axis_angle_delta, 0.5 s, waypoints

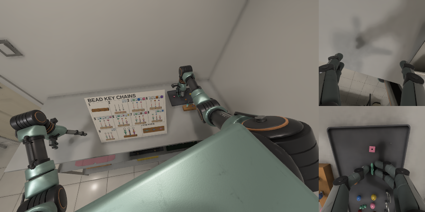R 570 -441 822, 0 1 -100, 98 -22 0, 12, tips 0 -15 146, 12 14 147, -12 14 147. L 522 340 876, 0 0 -100, 0 -100 0, 126, tips 0 75 145, 12 -74 147, -12 -74 147. Base. Camera 120 -32 1486, 52 -26 -81, -44 -90 0

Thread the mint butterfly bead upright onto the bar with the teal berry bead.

right position: 0.0 0.0 0.5; gripper: 0.1; thumb: 0.0 0.8 -0.2; index: 0.0 -0.7 -0.2; middle: 0.0 -0.8 -0.2
left position: 0.0 0.0 0.0
base: 0.0 0.0 0.0
